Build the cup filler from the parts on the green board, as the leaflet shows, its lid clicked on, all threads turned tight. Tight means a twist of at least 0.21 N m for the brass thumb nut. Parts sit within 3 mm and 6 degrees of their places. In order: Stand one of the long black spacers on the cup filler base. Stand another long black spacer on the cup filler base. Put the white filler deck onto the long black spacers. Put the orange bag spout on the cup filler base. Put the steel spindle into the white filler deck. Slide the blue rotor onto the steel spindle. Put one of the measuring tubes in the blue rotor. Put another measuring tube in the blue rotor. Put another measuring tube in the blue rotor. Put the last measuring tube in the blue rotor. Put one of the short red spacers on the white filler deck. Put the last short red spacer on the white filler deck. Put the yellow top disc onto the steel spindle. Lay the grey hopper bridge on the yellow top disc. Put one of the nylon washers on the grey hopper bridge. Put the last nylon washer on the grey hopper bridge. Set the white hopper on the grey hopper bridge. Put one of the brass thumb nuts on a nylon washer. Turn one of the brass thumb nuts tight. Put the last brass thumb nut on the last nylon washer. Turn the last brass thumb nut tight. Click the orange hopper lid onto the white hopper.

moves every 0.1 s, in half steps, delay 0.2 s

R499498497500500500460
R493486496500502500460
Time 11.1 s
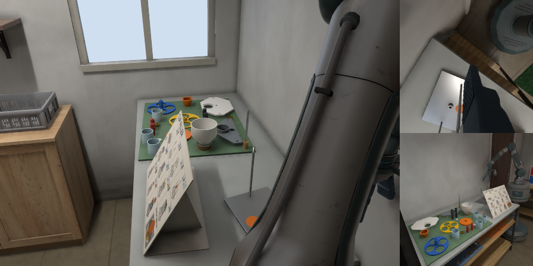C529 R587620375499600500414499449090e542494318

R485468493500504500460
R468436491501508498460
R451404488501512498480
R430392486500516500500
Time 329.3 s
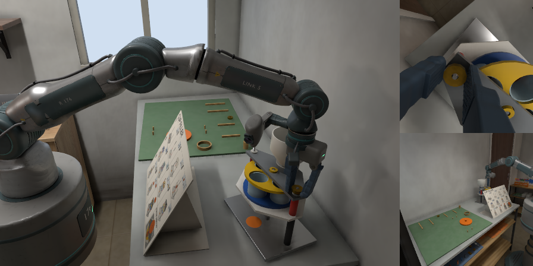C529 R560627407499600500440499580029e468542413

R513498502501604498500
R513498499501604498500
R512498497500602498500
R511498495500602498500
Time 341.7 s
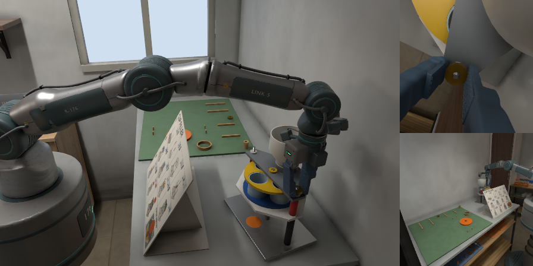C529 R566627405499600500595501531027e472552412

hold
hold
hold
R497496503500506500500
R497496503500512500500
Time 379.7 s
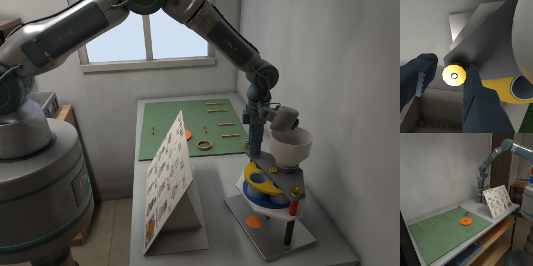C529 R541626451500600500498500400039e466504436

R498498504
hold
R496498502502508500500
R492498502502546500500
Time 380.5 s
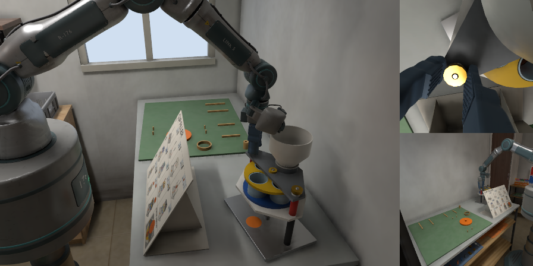C529 R540626452500600500447500415029e465503436

R490498512501612501500
R492498514503614500500
R495498515501614498500
R499498516500612500500
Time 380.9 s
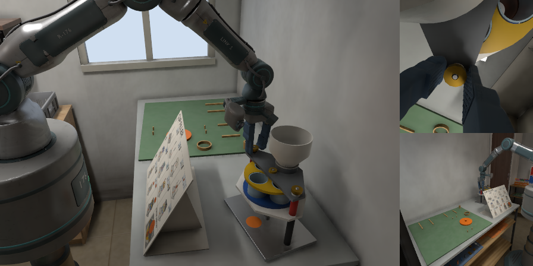C529 R538626454500600500402500481027e465502437

R502498514502612500500
R505498513502612500500
R508498512502612499500
R510498510503612498500
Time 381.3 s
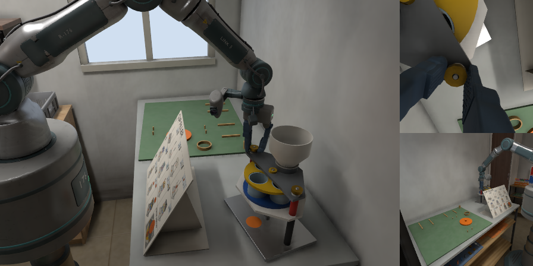C529 R538626457499600499420500559027e465503439

R512498508503612497500
R513498505501612498500
R512498502503612499500
R512498497502612498500
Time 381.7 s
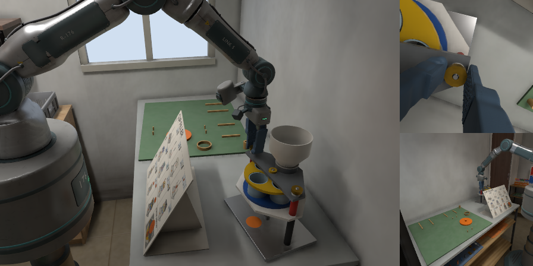C529 R541626458499600499489501599027e466505440

R513498495502612498500
R512498492499612498500
R510498490499612498500
R506498486500614497500
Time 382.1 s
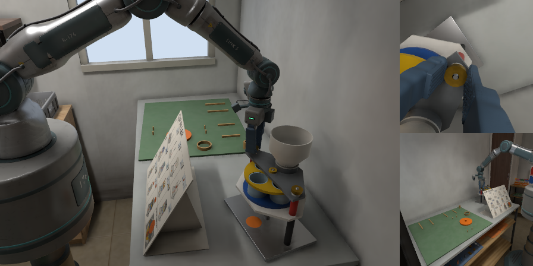C529 R543626458499600500565501576027e467507439

R503498485500614497500
R500498485499612497500
R497498485498612498500
R494498484498612500500
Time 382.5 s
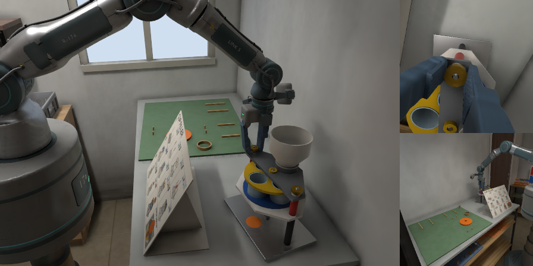C529 R545626456499600501600501503027e468507438

R491498485500612500500
R488498487500612500500
R488498489498604501512
R490498493499566501500
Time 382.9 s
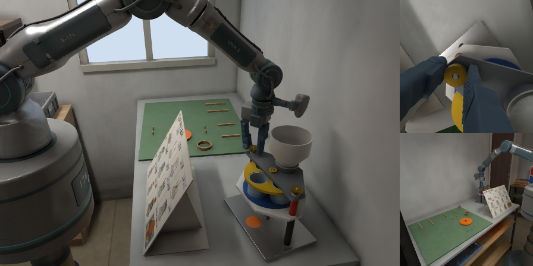C529 R544626453500600501570501428027e467506436

R493498496499526502500
hold
R500496500498490499500
R505496503498448499500
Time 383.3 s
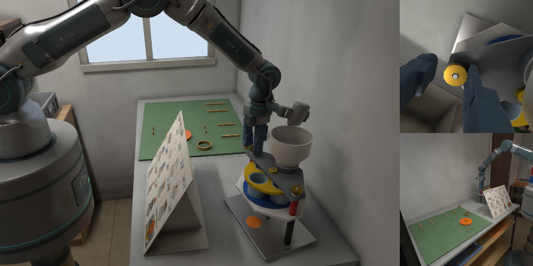C529 R543627452499600500545501411039e467506436

R511496504500406500500
R511498508500384500500
R508498512501378499500
R501496518500378500500
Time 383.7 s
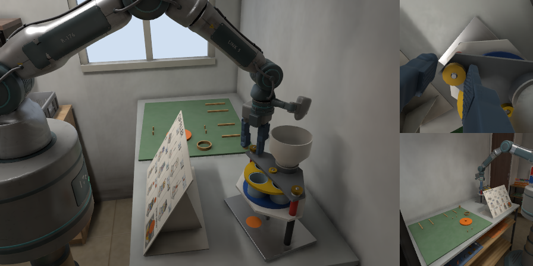C529 R545626453499600500586500449039e468507437

R497496518500378500500
R495498518500378500500
R492498515502378500500
R487498512502380501500
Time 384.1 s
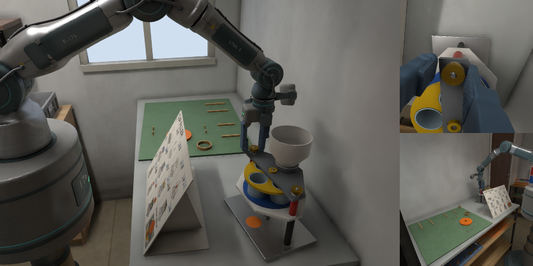C529 R545626457500600499593500536039e468508439

R483496510500380500500
R481496509500378500500
R480496505500378500500
R479498498499380503500
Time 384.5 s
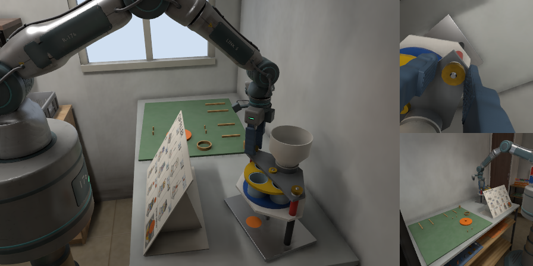C529 R543626459500600500531500595039e466506440

R482498496498380502500
R483498492500378502500
R482498490500378500500
R485496486500378500500
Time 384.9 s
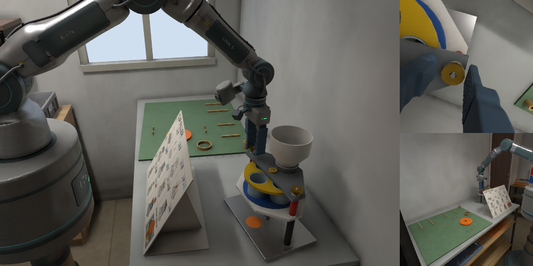C529 R539626459500600500446500584039e465504440

R489496483499380501500
R493498481498380501500
R495498480500378500500
R500496480500378500500
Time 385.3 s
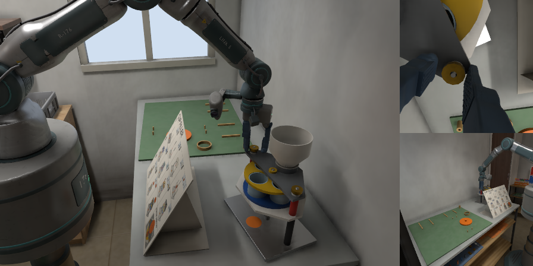C529 R537626456499600500401499511039e464502438

R504496482498378498500
R510498484499378497500
R512498489498380499500
R514498491500380500500
